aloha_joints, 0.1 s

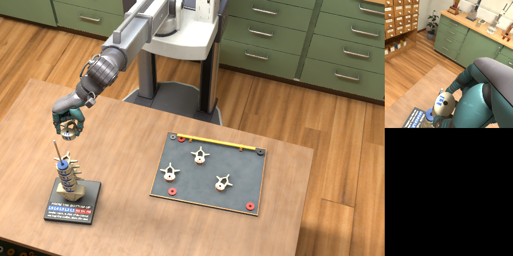R joints -6 112 253 -35 -89 85, 828 -21 406, 35 7 -94, 19 -98 0, 18, tips 15 20 122, 16 74 123, 7 32 70, -8 28 65, -17 31 56. Torso joints 630. Base. Camera 1570 564 1615, -58 -15 -80, -29 96 3
[-0.104, 1.961, 0.253, -0.611, -1.546, 1.488, 0.20, 0.015, 0.020, 0.122, 0.016, 0.074, 0.123, 0.007, 0.032, 0.070, -0.008, 0.028, 0.065, -0.017, 0.031, 0.056, 0.630, 0.000, 0.000, 0.000]

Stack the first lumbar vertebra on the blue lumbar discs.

[-0.061, 1.956, 0.266, -0.599, -1.515, 1.461, 0.03, 0.016, 0.032, 0.119, 0.017, 0.061, 0.121, 0.007, 0.032, 0.070, -0.008, 0.029, 0.063, -0.016, 0.030, 0.058, 0.630, 0.000, 0.000, 0.000]
